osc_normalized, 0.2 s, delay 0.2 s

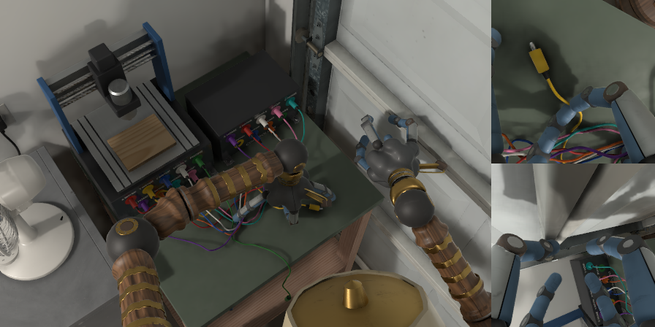R 783 -249 1056, 93 2 -36, -24 77 -59, 62, tips 0 -40 179, 40 0 179, 0 41 179, -40 0 179. L 702 -14 830, 0 0 -100, -99 -15 0, 0, tips 0 7 163, 128 0 170, 0 -7 163, -139 0 163. Base. Camera 4 114 2301, 50 -2 -87, -9 -100 -3

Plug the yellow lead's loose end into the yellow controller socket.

[-0.071, -0.036, 0.141, 0.000, 0.000, 0.000, 0.37, 0.000, 0.000, 0.000, 0.000, 0.000, 0.000, 0.000, 0.000, 0.000, 0.000, 0.000, 0.000, -0.013, -0.117, 0.022, 0.005, -0.001, 0.078, 1.00, 0.000, 0.000, 0.000, -0.022, 0.000, 0.007, 0.000, 0.000, 0.000, 0.028, 0.000, 0.015, 0.000, 0.000, 0.000]
